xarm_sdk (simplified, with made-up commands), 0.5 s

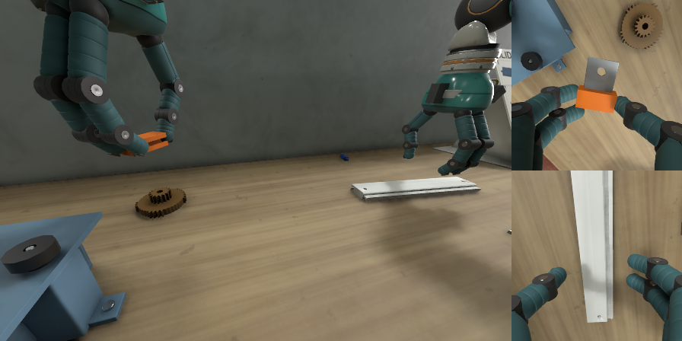R 534 -338 933, 0 0 -100, -99 -14 0, 63, tips 0 -41 146, 12 40 146, -12 39 147. L 384 111 1015, 0 0 -100, 96 -29 0, 32, tips 0 26 145, 12 -26 146, -12 -20 146. Base. Head 0 24. Camera 200 0 1056, 91 0 -41, 0 -100 0
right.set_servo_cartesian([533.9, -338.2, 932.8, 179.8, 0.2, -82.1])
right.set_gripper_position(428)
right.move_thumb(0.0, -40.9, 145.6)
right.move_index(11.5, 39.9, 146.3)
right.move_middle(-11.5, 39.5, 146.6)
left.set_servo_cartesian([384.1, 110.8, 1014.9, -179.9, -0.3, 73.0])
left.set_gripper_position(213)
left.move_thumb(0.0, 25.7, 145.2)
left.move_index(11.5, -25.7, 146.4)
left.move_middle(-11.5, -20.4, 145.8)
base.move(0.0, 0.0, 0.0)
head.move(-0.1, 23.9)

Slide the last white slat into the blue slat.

right.set_servo_cartesian([533.9, -335.5, 886.4, 179.8, 0.2, -82.1])
right.set_gripper_position(429)
right.move_thumb(0.0, -41.2, 145.6)
right.move_index(11.5, 39.6, 146.2)
right.move_middle(-11.5, 39.8, 146.6)
left.set_servo_cartesian([384.2, 111.0, 1014.6, -179.9, -0.3, 73.0])
left.set_gripper_position(111)
left.move_thumb(0.0, 17.8, 143.2)
left.move_index(11.5, -15.8, 143.6)
left.move_middle(-11.5, -19.0, 145.1)
base.move(-0.1, -0.2, 0.0)
head.move(-0.3, 23.9)
